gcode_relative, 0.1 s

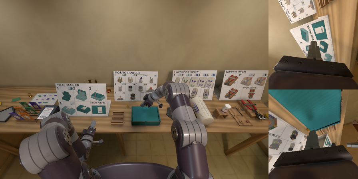R 586 -66 140, 15 50 -85, -95 31 1, 0. L 430 294 137, 98 2 -20, -19 51 -84, 0. Base. Camera 26 -1 864, 72 0 -70, 0 -100 0

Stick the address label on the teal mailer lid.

T1 G91 G1 X-0.1 Y-0.3 Z0.0
T2 G91 G1 X0.0 Y0.0 Z0.0 A0.0 B0.0 C0.0 S0.1
M100 (base) -4.8 27.9 0.0
